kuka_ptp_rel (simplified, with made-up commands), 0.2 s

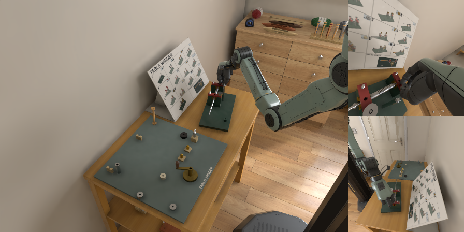R joints 50 26 91 -4 -80 5, 511 -500 112, 0 0 -100, 57 -82 0, 13, tips 20 42 148, 32 73 150, 8 74 150, -13 51 68. Torso joints 673. Base. Camera 331 762 976, 26 -70 -66, -94 -34 -2

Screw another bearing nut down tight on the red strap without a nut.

PTP_REL {A1 0.17, A2 0.49, A3 -1.04, A4 0.13, A5 0.49, A6 -0.11}
GRIP(8.1)
SET_thumb({thumb_x -5.2, thumb_y -28.0, thumb_z 10.9})
SET_index({index_x 4.1, index_y 19.0, index_z 7.0})
SET_middle({middle_x 2.4, middle_y 16.1, middle_z 8.0})
